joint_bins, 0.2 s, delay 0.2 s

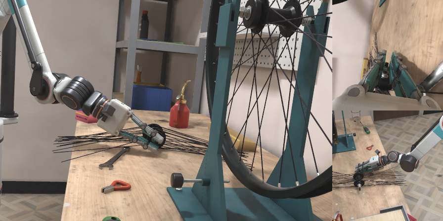R joints -2 36 149 41 35 -143, 779 121 38, 80 40 -44, -35 -29 -89, 16. Torso joints 18. Camera 1303 -673 275, -52 84 -15, 84 54 10

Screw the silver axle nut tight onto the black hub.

115 130 84 65 184 162 0 128
